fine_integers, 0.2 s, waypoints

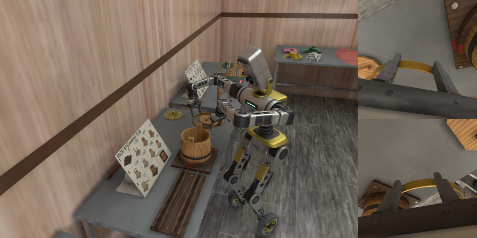R 283 -380 141, -3 30 -95, -100 -9 0, 62. L 265 -168 135, 3 -29 -96, 100 9 1, 61. Base. Camera 1234 1122 1117, -41 -77 -50, -87 49 -4
28260,-38009,14143,-21508,19713,3339,6153,26457,-16764,13493,19641,21385,-2902,6107,0,0,0

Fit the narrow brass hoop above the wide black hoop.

33170,-32409,25019,-21169,19531,3744,6037,31398,-13399,24736,19460,21055,-3316,6008,-2,-5,0
